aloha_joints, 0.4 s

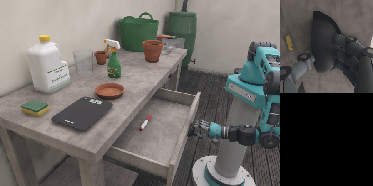R joints -51 89 86 80 7 85, 519 148 769, 70 -69 -19, 15 -12 98, 19, tips 0 -19 122, 19 15 123, 0 15 123, -19 14 123. Camera 1063 767 1361, -34 -82 -46, -93 36 3
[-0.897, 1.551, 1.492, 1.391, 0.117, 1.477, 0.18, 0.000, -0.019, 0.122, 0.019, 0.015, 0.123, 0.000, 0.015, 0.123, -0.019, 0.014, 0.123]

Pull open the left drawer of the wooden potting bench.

[-0.914, 1.538, 1.509, 1.381, 0.135, 1.484, 0.06, 0.000, -0.020, 0.122, 0.019, 0.014, 0.123, 0.000, 0.014, 0.123, -0.019, 0.013, 0.123]
